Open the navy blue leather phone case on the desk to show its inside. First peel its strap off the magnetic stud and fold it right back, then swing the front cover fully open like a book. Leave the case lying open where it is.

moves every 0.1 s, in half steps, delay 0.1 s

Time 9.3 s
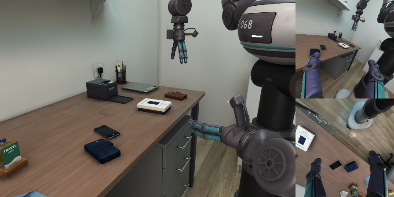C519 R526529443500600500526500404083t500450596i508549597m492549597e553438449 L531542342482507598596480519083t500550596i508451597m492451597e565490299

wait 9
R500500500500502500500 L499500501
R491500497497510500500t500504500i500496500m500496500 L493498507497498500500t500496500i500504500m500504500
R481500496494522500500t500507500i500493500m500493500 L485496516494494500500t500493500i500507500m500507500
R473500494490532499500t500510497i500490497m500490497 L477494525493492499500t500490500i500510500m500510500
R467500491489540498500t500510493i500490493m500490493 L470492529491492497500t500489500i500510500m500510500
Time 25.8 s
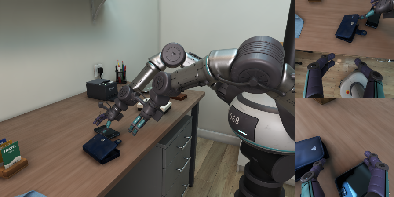C519 R451593439432572488464482592071t500459596i508541597m492541597e522527451 L490573396450584522547505588036t500524596i508477597m492477597e551519352

R475462474501514487500
R469466466501514487500
R465474459501512487500
R463486455501510490500
R462496456501508493500
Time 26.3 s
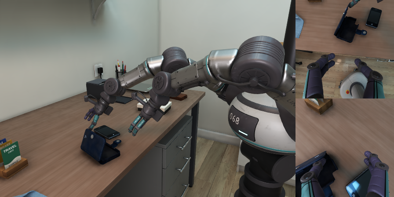C519 R443585430439579496474485595071t500459596i508541597m492541597e521530424 L490573396450584522547505588036t500524596i508477597m492477597e551519352

R463512460500504503500
R465524465501500514500
R468532470498496520500
R475534477498496520500
R485522489
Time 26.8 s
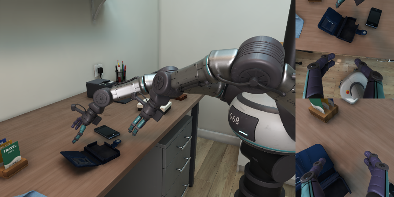C519 R434590421433574496475483595071t500459596i508541597m492541597e517545421 L490573396450584522547505588036t500524596i508477597m492477597e551519352

R496508496
hold
hold
R510488501t500496501i500503500m500503500 Lt500503500i500497500m500497500
R521476503t500493501i500507500m500507500 Lt500507500i500493500m500493500
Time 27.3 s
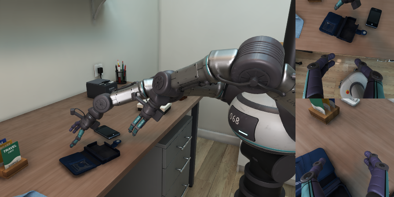C519 R433592420431572496476482595071t500458596i508541597m492541597e516548421 L490573396450584522547505588036t500524596i508477597m492477597e551519352

R546456507498502496500t500492500i500508500m500508500 Lt500510500i500490500m500490500
R568442509495504490500i500505500m500505500e544398479 Lt500511500i500489500m500489500
R582444508494504486500e552402483 Lt500511500i500488500m500488500
R584452510494504486500e555416491 Lt500511500i500488500m500488500
R582460511494504486500 Lt500512500i500488500m500488500
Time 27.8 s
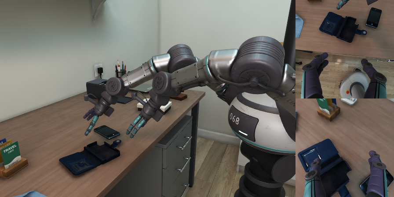C519 R448580421436577495477487596083t500450596i508549597m492549597e525527417 L490573396450584522547505588064t500538597i508462597m492463597e551519352

R583466514494504486500 Lt500510499i500490499m500490499
R581476513494506483500
R575484510495506485500 Lm500497500
R548492507 Li500499500
R519496504
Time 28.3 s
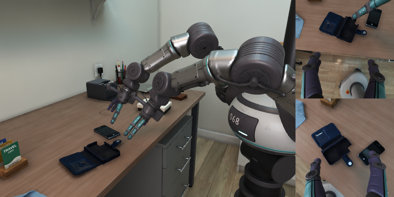C519 R469573424446584494480495598083t500449596i508549597m492549597e539512416 L490573396450584522547505588083t500550596i508451596m492450596e551519351

R501500501499500499500
hold
hold
hold
hold
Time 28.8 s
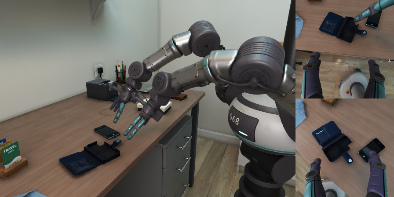C519 R470573424446584493480495598083t500449596i508549597m492549597e540510417 L490573396450584522547505588083t500550596i508450597m492450597e551519351

hold
hold
hold
hold
hold
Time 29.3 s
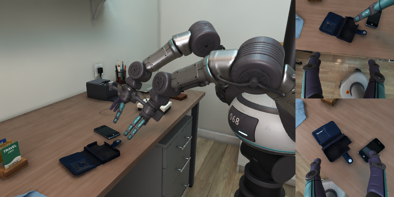C519 R470573424446584493480495598083t500449596i508549597m492549597e540510417 L490573396450584522547505588083t500550596i508450597m492450597e551519351

done
